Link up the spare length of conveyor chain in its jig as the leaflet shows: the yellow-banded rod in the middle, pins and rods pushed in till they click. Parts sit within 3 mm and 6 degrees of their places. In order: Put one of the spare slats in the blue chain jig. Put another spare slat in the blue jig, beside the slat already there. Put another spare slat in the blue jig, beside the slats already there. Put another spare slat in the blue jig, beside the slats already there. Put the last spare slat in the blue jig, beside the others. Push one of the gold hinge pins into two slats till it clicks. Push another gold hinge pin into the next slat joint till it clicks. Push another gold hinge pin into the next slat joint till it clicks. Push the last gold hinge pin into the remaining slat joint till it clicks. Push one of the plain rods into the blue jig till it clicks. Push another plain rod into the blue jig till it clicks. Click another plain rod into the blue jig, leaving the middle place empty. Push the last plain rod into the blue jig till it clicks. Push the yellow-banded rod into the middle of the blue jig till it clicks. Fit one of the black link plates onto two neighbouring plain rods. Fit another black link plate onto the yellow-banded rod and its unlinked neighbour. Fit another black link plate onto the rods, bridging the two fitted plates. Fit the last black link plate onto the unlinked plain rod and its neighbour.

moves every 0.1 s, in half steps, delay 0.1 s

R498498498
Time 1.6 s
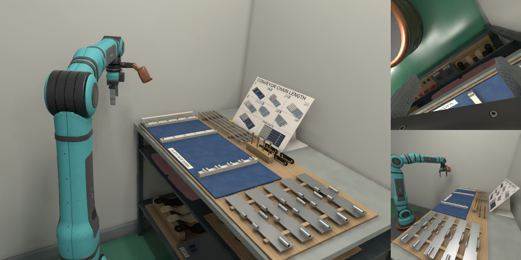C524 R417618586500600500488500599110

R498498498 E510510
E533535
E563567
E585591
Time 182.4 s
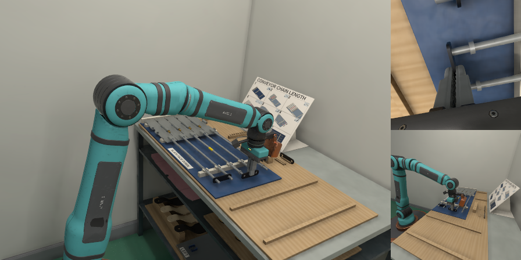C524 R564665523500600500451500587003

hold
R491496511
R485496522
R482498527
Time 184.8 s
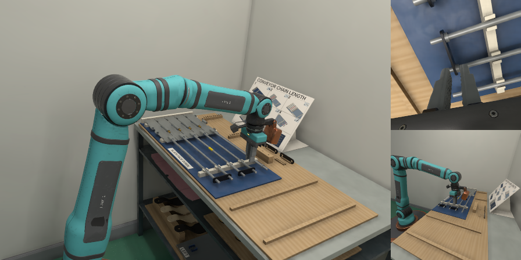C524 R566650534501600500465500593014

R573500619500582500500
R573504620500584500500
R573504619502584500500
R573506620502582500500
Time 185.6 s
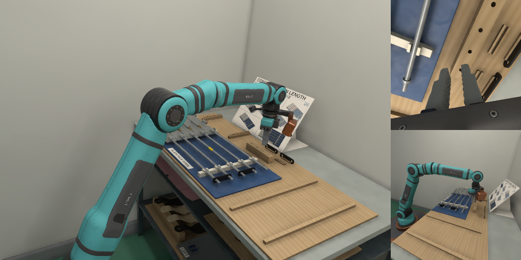C524 R589651572500600500552500585017

R572516616502580499500
R560540594502566499500
R542562569500550500500
R523556540500528500500
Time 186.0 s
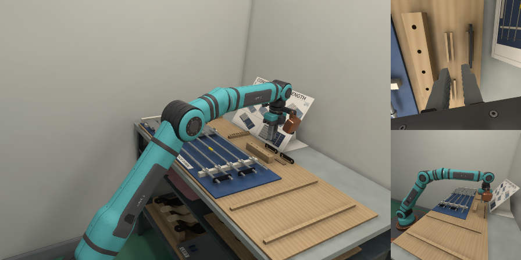C524 R601655590500600500582500557017

hold
R502508504
hold
hold
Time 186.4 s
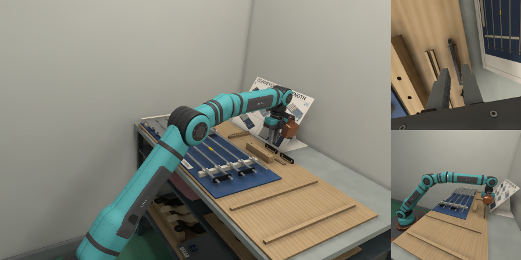C524 R603661593500600500587500550017

hold
hold
R498514496
R498532496
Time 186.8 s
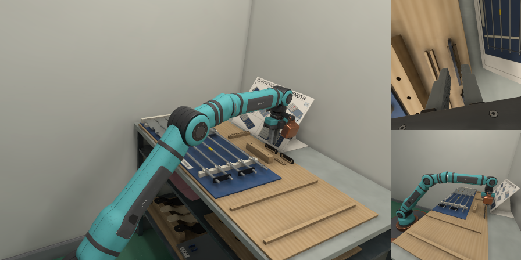C524 R603662593500600500587500550017

R498544496
R499542497
R499526497
hold
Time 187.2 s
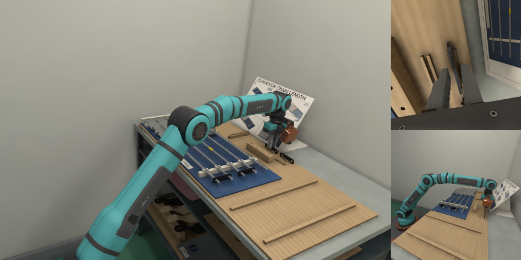C524 R603669593500600500587500550017

hold
R499498497503500499483
hold
hold
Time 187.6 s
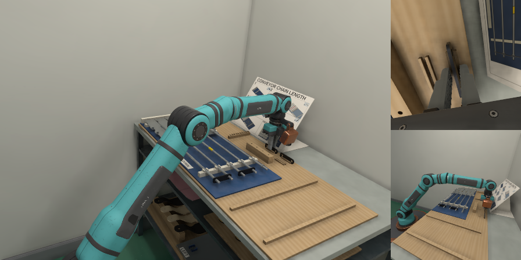C524 R603669593500600500587500550004

R498496499500500500500
hold
hold
hold
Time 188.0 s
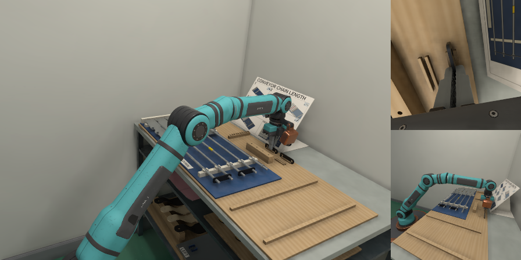C524 R603669593500600500587500550003

R498470496
R493444492500496500500
R480422467500484500500
R462418441500468500500
